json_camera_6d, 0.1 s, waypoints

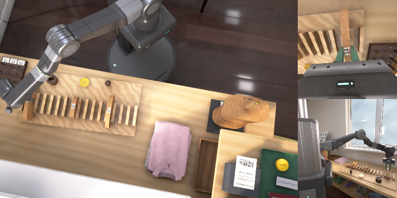R -634 3 1403, 0 22 98, -99 -12 2, 20. Base. Camera 1478, 1 -21 -98
{"arm": {"position": [-0.634, 0.003, 1.403], "rotation": [-0.127, 0.968, -0.215, -0.992, -0.125, 0.025], "gripper": 0.020}, "base": [0.000, 0.000, 0.000]}

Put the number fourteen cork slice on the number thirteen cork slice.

{"arm": {"position": [-0.635, 0.001, 1.394], "rotation": [-0.128, 0.970, -0.208, -0.992, -0.126, 0.021], "gripper": 0.000}, "base": [0.000, 0.000, 0.000]}
